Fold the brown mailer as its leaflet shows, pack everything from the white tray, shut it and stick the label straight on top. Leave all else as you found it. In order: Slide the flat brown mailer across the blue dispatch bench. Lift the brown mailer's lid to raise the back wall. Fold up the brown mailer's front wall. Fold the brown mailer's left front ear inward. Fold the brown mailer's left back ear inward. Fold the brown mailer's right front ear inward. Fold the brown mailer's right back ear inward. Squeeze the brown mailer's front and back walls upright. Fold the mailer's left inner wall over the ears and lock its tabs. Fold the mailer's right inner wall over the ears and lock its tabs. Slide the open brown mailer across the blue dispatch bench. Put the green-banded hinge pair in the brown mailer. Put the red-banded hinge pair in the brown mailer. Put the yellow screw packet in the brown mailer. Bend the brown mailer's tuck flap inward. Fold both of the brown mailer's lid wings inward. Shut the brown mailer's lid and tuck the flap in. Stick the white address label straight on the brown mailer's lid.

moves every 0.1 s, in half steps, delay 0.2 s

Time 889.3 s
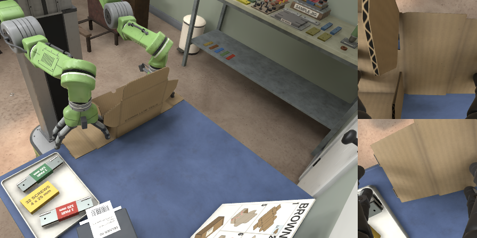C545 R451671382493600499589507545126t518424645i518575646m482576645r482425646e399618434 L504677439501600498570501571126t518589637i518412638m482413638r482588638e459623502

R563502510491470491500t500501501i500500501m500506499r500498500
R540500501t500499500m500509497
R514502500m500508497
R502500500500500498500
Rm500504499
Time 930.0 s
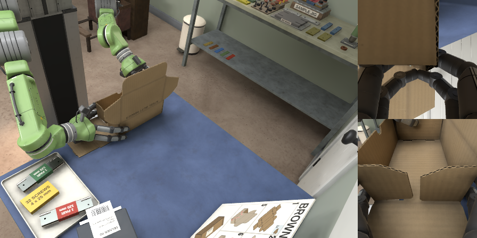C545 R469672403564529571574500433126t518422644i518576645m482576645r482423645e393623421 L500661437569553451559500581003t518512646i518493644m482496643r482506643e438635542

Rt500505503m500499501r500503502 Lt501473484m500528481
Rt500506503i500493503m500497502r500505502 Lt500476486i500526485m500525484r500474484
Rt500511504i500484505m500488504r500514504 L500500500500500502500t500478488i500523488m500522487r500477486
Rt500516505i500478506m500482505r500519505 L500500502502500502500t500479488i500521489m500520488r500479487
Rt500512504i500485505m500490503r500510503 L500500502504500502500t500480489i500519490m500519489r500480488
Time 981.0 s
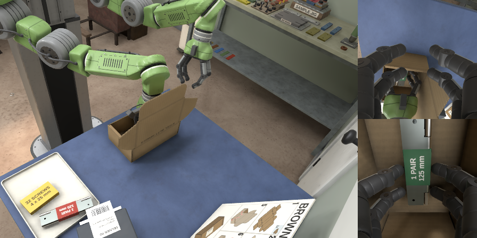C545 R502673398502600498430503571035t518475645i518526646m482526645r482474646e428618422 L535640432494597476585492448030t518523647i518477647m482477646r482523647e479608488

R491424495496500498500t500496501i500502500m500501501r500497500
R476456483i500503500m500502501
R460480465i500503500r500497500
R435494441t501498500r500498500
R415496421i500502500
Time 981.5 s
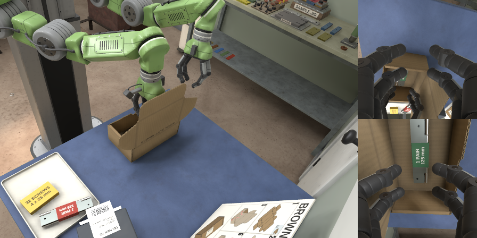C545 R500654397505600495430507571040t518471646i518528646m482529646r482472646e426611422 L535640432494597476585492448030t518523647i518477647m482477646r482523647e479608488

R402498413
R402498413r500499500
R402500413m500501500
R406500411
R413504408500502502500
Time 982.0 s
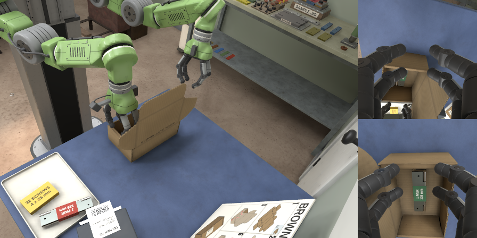C545 R480653378505600495430507571045t519470646i518530646m482530646r482470646e414614418 L534640432494597476585492448030t518523647i518477647m482477646r482523647e479608488

R420508401500506502500e483512461 Le502498498
R435514393502514502500
R452520385502520502500
R465526381503522504500
R473530380503524504500
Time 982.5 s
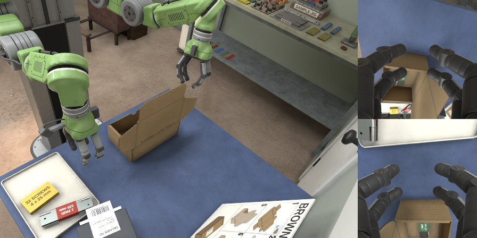C545 R459655353504600496433506574045t519470646i518531646m482530646r482470646e407617409 L534640432494597476585492448030t518523647i518477647m482477646r482523647e479608488

R475530378503526504500
R476526386501524504500 L498498502
R485514428500516502500
R493504473
R500498500
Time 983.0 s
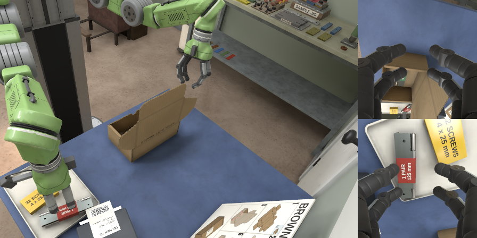C545 R451662323500600501450499587045t519470646i518531646m482530646r482470646e411611387 L534640432494597476585492448030t518523647i518477647m482477646r482523647e479608488

hold
R501502504
R502532502
R500560502
R500554502
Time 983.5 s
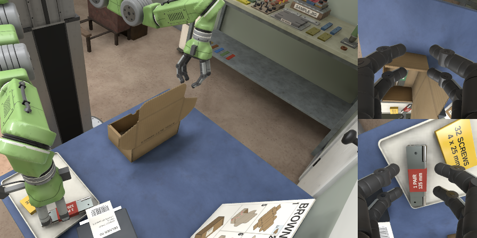C545 R451663319500600500453500588045t519470646i518531646m482531646r482470646e412610385 L534640432494597476585492448030t518523647i518477647m482477646r482523647e479608488

R500530502
R500508502
R498502504t500502500i500498500m500498500r500502500
Rt500508500i500492500m500492500r500507500
Rt500511500i500489500m500488500r500511500
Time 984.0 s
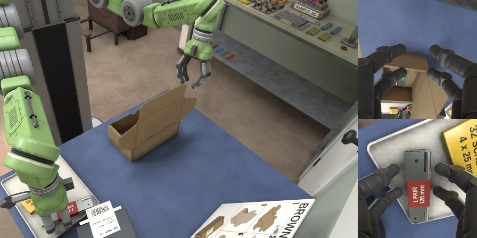C545 R451673319500600501453499588045t519470646i518531646m482531646r482470646e412614385 L534640432494597476585492448030t518523647i518477647m482477646r482523647e479608488

Rt500510500i500489500m500489500r500511500
Rt500504499i500492498m500492498r500507498
Rt500512495i500481492m500480492r500518493
Rt500521490i500470485m500469485r500529486
Ri500470486r500530486
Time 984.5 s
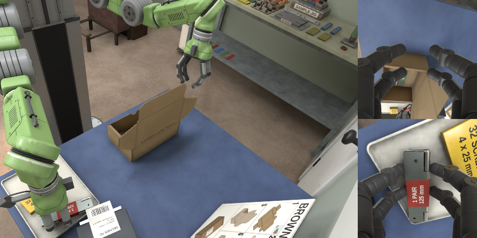C545 R451673319500600500453500588030t519477647i518523647m482523647r482477646e412614385 L534640432494597476585492448030t518523647i518477647m482477646r482523647e479608488

Ri500471487r500529487
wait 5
R500494502
R499474504
R499452508
R501444524498496500500
R506448549498490498500
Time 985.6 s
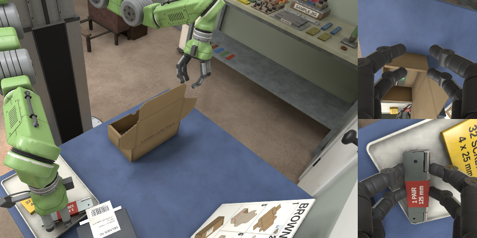C545 R451672319500600500452500588028t519478646i518522646m482522646r482478646e412614386 L534640432494597476585492448030t518523647i518477647m482477646r482523647e479608488

R512452582496482498500
R515452607496478498500
R515456619496476498500
R519456621497476496500
R531464617499478496500
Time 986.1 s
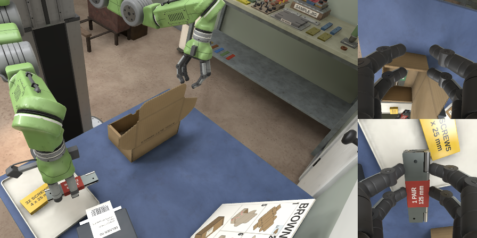C545 R453660334502600497444503582028t519478646i518522646m482522646r482478646e409615397 L534640432494597476585492448030t518523647i518477647m482477646r482523647e479608488

R548472613500482498500
R567482603
R581490595502494500500
R589496590
R594496587
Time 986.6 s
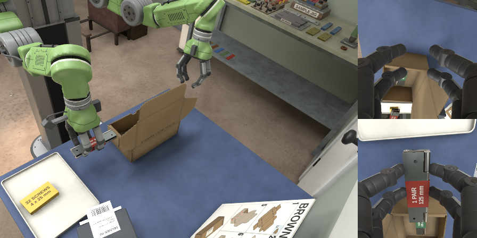C545 R463652362504600494431507572028t519478646i518522646m482522646r482478646e406615414 L534640432494597476585492448030t518523647i518477647m482477646r482523647e479608488

R594498587
R590496584
R574498570
R554500551
R530510532
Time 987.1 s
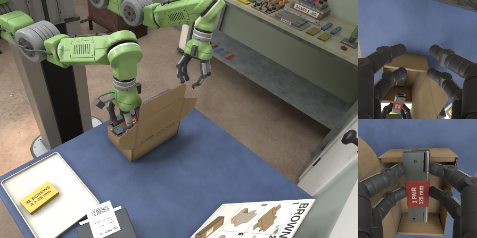C545 R487651384504600495430506571028t519478646i518522646m482522646r482478646e418611419 L534640432494597476585492448030t518523647i518477647m482477646r482523647e479608488

R512516516
R501512504
R498504500500500498500
hold
hold
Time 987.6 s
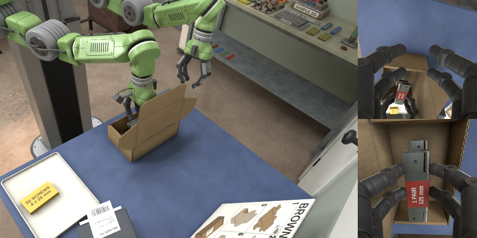C545 R495654391504600495430506571028t519478646i518522646m482522646r482478646e423611421 L535640432494597476585492448030t518523647i518477647m482477646r482523647e479608488

R498520502502500500500
R498544502
R496558501504498502500
R496554499504498502500
R496538499
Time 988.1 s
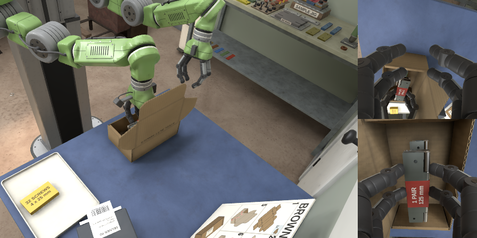C545 R495659391504600496430506571028t519478646i518522646m482522646r482478646e422614421 L534640432494597476585492448030t518523647i518477647m482477646r482523647e479608488

R498520502
R498508502500500500500
R498508502t500515494i500478491m500477491r500522491
Rt500505499i500492498m500492498r500508498
Rt500499500i500501500m500501500r500499500
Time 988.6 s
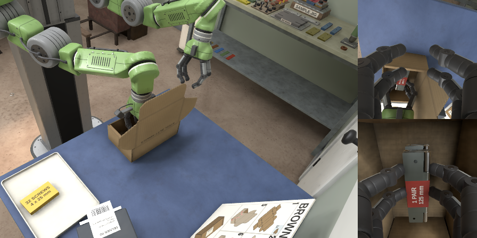C545 R495668391502600498430503571028t519478646i518522646m482522646r482478646e422617421 L535640432494597476585492448030t518523647i518477647m482477646r482523647e479608488

Rt500499500i500501500m500501500r500499500
Rt500499500i500501500m500501500r500499500
Rt500498500i500502500m500502500r500499500
Rt500497500i500503500m500503500r500497500
hold
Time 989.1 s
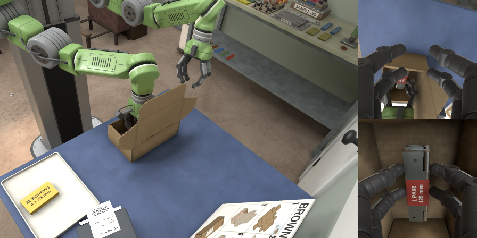C545 R495669391502600498430503571033t519476646i518524646m482524647r482475646e422617421 L534640432494597476585492448030t518523647i518477647m482477646r482523647e479608488

Ri500502500m500503500
Rt500499500i500502500r500498500
Rt500498500
Rm500501500
Rr500499500
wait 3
R498450502498500498500
R496406501497500496500t500497500i500504500m500503500r500497500
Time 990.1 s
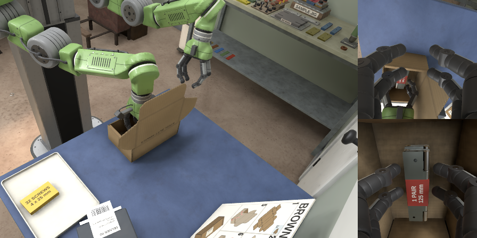C545 R495669391502600498430503571041t519471646i518528646m482529647r482471646e422617421 L534640432494597476585492448030t518523647i518477647m482477646r482523647e479608488

R494408497495500495500t500491500i500509500m500509500r500491500
R485448490
R467478472
R446490451
R424498432
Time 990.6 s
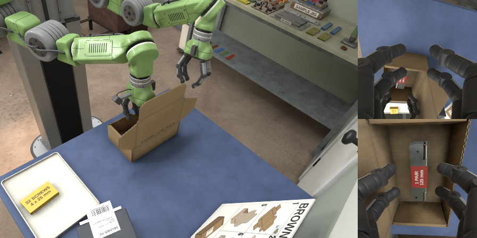C545 R494654391505600495430507571055t519464646i518535646m482535647r482465646e422612421 L534640432494597476585492448030t518523647i518477647m482477646r482523647e479608488

R411498420
R406498415500500500500
R406498415
R408502416
R410506414500498502500
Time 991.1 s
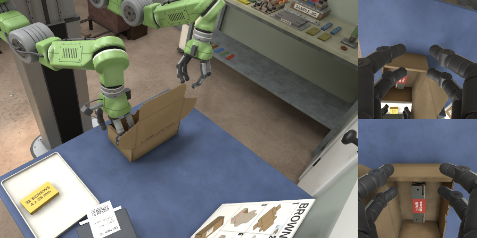C545 R476653373505600495430507571059t519462646i518537646m482537647r482463646e411614417 L534640432494597476585492448030t518523647i518477647m482477646r482523647e479608488

R415514410502494502500
R417520409501492504500
R419526409501492506500
R421530409501490506500
R421532407503488504500
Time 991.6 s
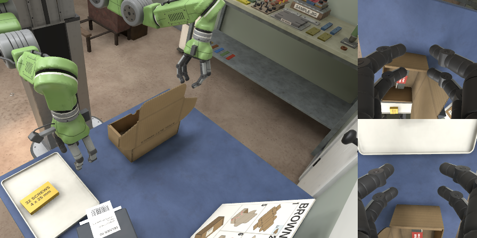C545 R454656351504600497427505568059t519462646i518537646m482537647r482463646e404616410 L534640432494597476585492448030t518523647i518477647m482477646r482523647e479608488

R426530414503488504500
R453516446
hold
hold
R501498504
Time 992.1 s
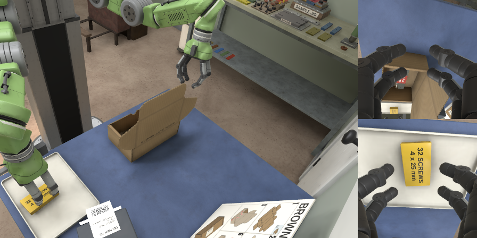C545 R435663330501600501421500562059t519462646i518537646m482537647r482463646e401617397 L534640432494597476585492448030t518523647i518477647m482477646r482523647e479608488

hold
R500500502
hold
hold
R500498502
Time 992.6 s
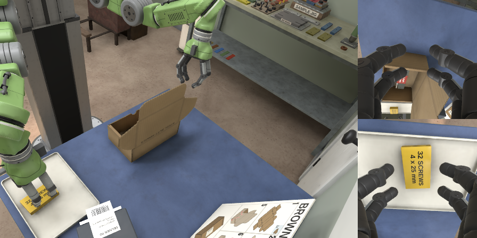C545 R435663330500600500421500562059t519462646i518537646m482537647r482463646e401617397 L534640432494597476585492448030t518523647i518477647m482477646r482523647e479608488

R501498504
hold
hold
hold
R498532500500498500500
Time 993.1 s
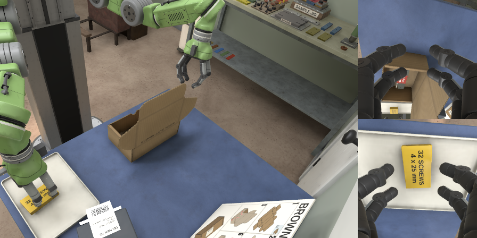C545 R436663330500600500421500562059t519462646i518537646m482537647r482463646e401617397 L534640432494597476585492448030t518523647i518477647m482477646r482523647e479608488

R498560500
R496558499
R498528500
R498510502
Rt500503500i500498500m500497500r500503500
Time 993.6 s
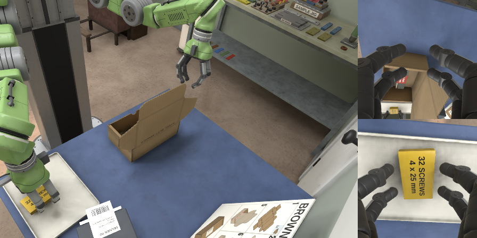C545 R435672330500600501421500561059t519462646i518537646m482537647r482463646e401621397 L534640432494597476585492448030t518523647i518477647m482477646r482523647e479608488

R500498502t500508500i500492500m500492500r500508500
Rt500512500i500488500m500488500r500512500
Rt500501500i500499500m500498500r500501500
Rt500503499i500494499m500494498r500506499
Rt500507498i500489497m500488497r500510497
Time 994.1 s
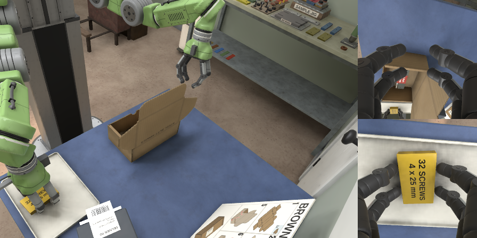C545 R435673330500600500421500561046t519469646i518531646m482531647r482469646e401622398 L534640432494597476585492448030t518523647i518477647m482477646r482523647e479608488

Rt500509498i500486497m500486497r500514497
Ri500488497
Rm500488497
hold
Ri500489498
hold
R500494502
R500474502
R501454506
R513446522498502500500e507488507 Le502498498
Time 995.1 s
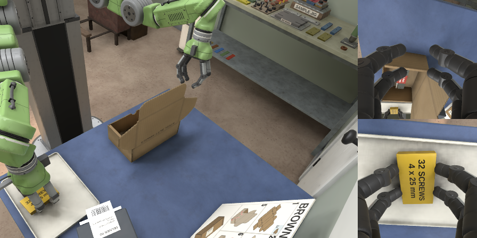C545 R436673330500600500421500561044t519470646i518529646m482529646r482470646e401622398 L534640432494597476585492448030t518523647i518477647m482477646r482523647e479608488

R529448542498506498500
R550452567499508496500
R565452587497512496500
R574454598497512496500
R576456598497512496500
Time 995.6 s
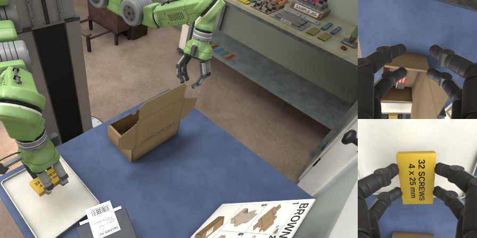C545 R443660339502600498424503564044t519470646i518530646m482529646r482470646e402619402 L534640432494597476585492448030t518523647i518477647m482477646r482523647e479608488

R580466597499510496500
R585478594
R589488592502504498500
R592494588
R594498589
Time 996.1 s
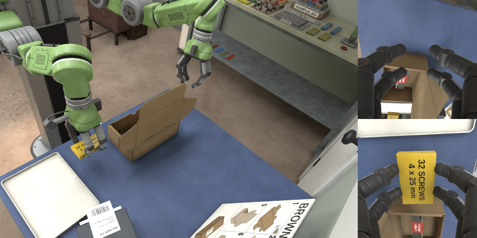C545 R464652363504600495429507570044t519470646i518529646m482529646r482470646e405615414 L534640432494597476585492448030t518523647i518477647m482477646r482523647e479608488

R594498589
R594498589
R590498586
R575498572
R555502555
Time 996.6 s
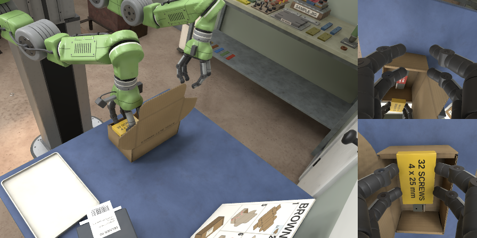C545 R488651385504600495430506571044t519470646i518529646m482529646r482470646e417611419 L534640432494597476585492448030t518523647i518477647m482477646r482523647e479608488

R532510532
R514518516
R501514504
hold
hold
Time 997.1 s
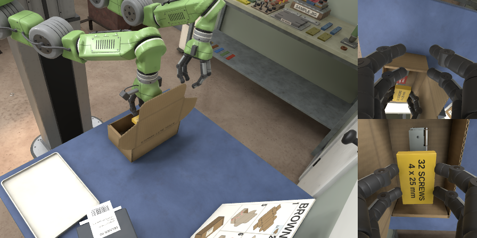C545 R499654395504600495430506571044t519470646i518529646m482529646r482470646e425609422 L535640432494597476585492448030t518523647i518477647m482477646r482523647e479608488

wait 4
R496498499
hold
hold
hold
R498528500500500502500
R498554500502500502500
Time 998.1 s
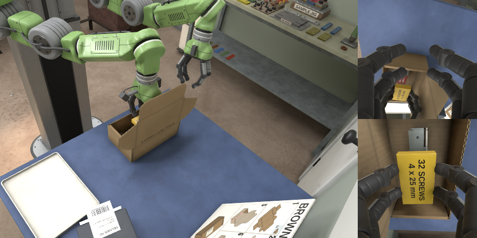C545 R499654395505600495430507571044t519470646i518529646m482529646r482470646e424610422 L534640432494597476585492448030t518523647i518477647m482477646r482523647e479608488

R496550499
R498524500502500500500
R498510500
R498508502t500506498i500491498m500491498r500509498
Rt500502500i500497500m500497500r500503500
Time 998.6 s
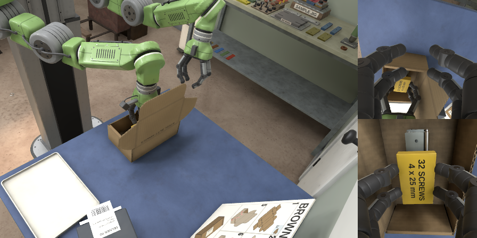C545 R499663395503600497430505571044t519470646i518529646m482529646r482470646e424614422 L535640432494597476585492448030t518523647i518477647m482477646r482523647e479608488

Rt500499500i500501500m500501500r500499500
Rt500499500i500501500m500501500r500499500
Rt500498500i500502500m500502500r500498500
Rt500498500i500502500m500502500r500498500
Rt500496500i500503500m500503500r500497500
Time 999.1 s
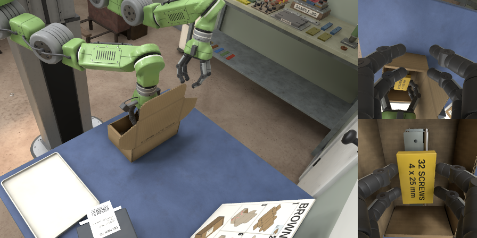C545 R499664395503600497430504571047t519468646i518531646m482531646r482468646e424614422 L535640432494597476585492448030t518523647i518477647m482477646r482523647e479608488

Rt500496500i500503500
Rt500496500
Rt500497500
Rr500499500
hold
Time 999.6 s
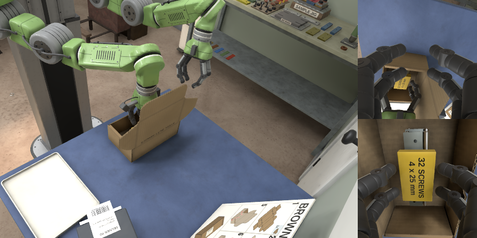C545 R499664395503600497430505571054t519465646i518534646m482534646r482465646e424614422 L534640432494597476585492448030t518523647i518477647m482477646r482523647e479608488

hold
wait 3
R496454499498500498500t500505500i500495500m500495500r500505500e504492499 Le502498498
R496408499495500495500t500511500i500489500m500489500r500511500
R492384499491500491500t500512500i500488500m500488500r500512500
R486386496489500491500t500511500i500494500m500495500r500510500
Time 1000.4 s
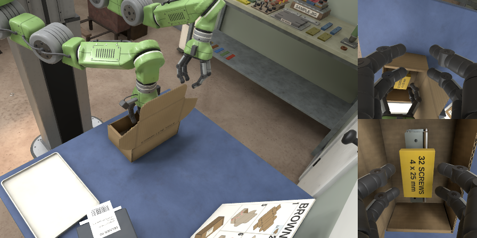C545 R499659395505600496430506571051t519466646i518532646m482532647r482467646e424614422 L535640432494597476585492448030t518523647i518477647m482477646r482523647e479608488

R487384492489500491500t500505500i500495500m500495500r500505500
R493384491489498491500t500501500i500498500m500497500
R504386488489498489500t500504499i500492498m500491498r500507498
R510390483487500488500t500501500i500499500m500499500r500501500
R514398482489502489500t500504499i500495499m500495499r500505499
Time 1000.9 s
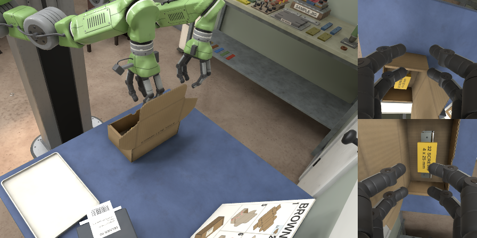C545 R497630393514598486431519569028t519478646i518522646m482521646r482478646e423603423 L534640432494597476585492448030t518523647i518477647m482477646r482523647e479608488

R516412482489500491500t500499501i500502501m500503501r500498501
R523438475493500493500
R530464468r500497501
R533488462498500498500
R533500466
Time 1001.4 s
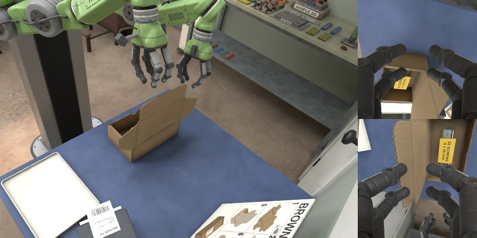C545 R503608387521595479433530568025t519479647i518520646m482520646r482480646e427592422 L534640432494597476585492448030t518523647i518477647m482477646r482523647e479608488

R521512476
R507516489
R498514498
hold
hold
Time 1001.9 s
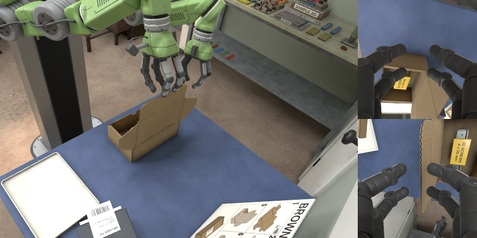C545 R509610381521595478433531567026t519479647i518521646m482521647r482479647e434591417 L535640432494597476585492448030t518523647i518477647m482477646r482523647e479608488

hold
R500512498504500502500
R500524498505500505500t500504500i500498500m500497500r500503500
R500530498507500507500t500506500i500496500m500495500r500505500
R498528500507500507500t500506500i500495500r500505500
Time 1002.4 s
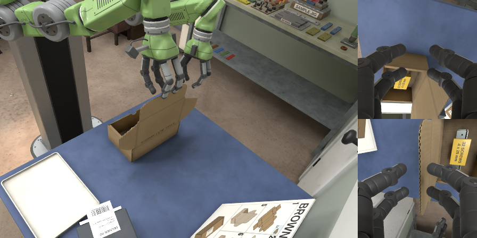C545 R509612381521596479433529568025t519479647i518521646m482521647r482479647e434591417 L534640432494597476585492448030t518523647i518477647m482477646r482523647e479608488

R496518501t500506500i500495500m500495500r500505500
Rt500506500i500495500m500495500r500505500
Rt500506500i500495500m500495500r500505500
Rt499506500i500495500m500495500r500505500
Rt499506500i500495500m500495500r500505500
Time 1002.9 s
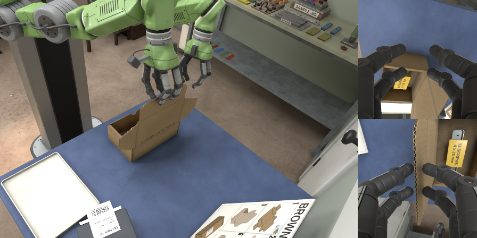C545 R509617381517597483432524569009t519489647i518514646m482513647r482487647e434592416 L535640432494597476585492448030t518523647i518477647m482477646r482523647e479608488

Ri500495500m500495500r500505500
Rt500501499i500499500m500499500r500506500
Rt500507497i500493497m500492497r500507497
Rt500515492i500481490m500480490r500517490
Rt500522487i500471482m500470482r500527482
Rt500523486i500469481m500469480r500528481
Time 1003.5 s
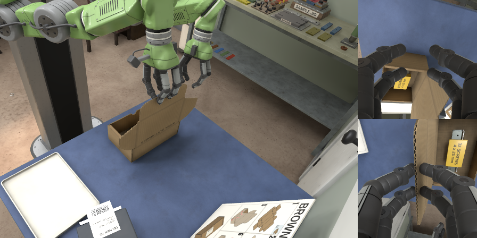C545 R509617381517597483432524569000t518493647i518510647m482510647r482493647e434592416 L534640432494597476585492448030t518523647i518477647m482477646r482523647e479608488

Ri500470482r500527483
Rm500470482
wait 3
R491498509495500493500
R482498518489500489500
R475500523488500486500
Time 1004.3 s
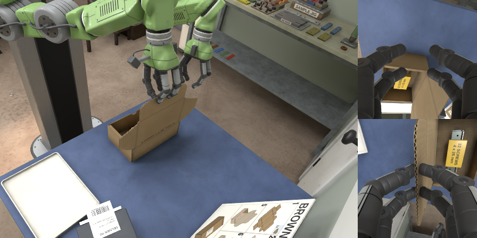C545 R509617381517597483431524569000t518495646i518508646m482508646r482495646e434592416 L535640432494597476585492448030t518523647i518477647m482477646r482523647e479608488

R475502525486502486500
R477504523482502482500
R477506521477500477500
R479510520473500472500
R479514520471500472500
